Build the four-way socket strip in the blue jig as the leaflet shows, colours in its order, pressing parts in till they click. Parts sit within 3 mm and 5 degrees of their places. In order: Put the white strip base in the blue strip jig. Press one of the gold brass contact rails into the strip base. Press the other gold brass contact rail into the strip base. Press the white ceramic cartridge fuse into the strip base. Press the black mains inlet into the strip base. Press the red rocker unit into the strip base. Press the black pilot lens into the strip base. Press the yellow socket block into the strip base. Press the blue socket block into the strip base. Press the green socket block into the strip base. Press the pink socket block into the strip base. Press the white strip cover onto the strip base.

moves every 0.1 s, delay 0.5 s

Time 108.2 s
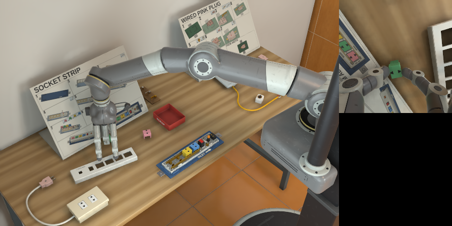C543 R434819560500600499514500401023t500476676i530624657m500522678r470624657e525717543

R500495500i500492505r500492505
R501489500i500492505r500492505
R503481499500499500500i500492505r500492505
R506476498i500492505r500492505
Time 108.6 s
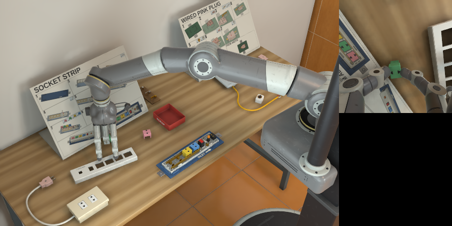C543 R434820560500600499514499401018t500478675i530616664m500519677r470616664e525717543

R516476494499498499500i500492505r500492505
R527479490499496499500i500491504r500492504
R536484487500495500500
R542489486500494500500i500495502r500496502e522450500
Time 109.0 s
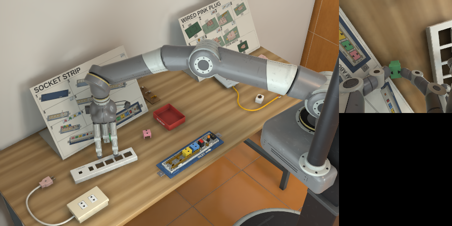C543 R434815560499600500514500401018t500478675i530607670m500519677r470606670e526712543

R544494484499494499500
R546497484499494499500
R548499484499493499500
R548499483499493499500
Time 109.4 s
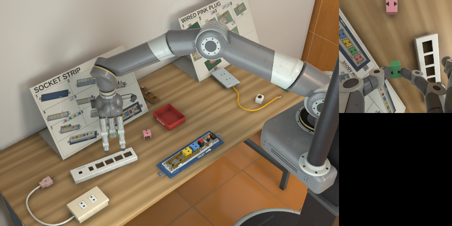C543 R445806556499600499520499402018t500478675i530597675m500519677r470597675e533692545

R548500483500494498500
R547500482500494498500
R547501483499493499500
R547502484499493499500
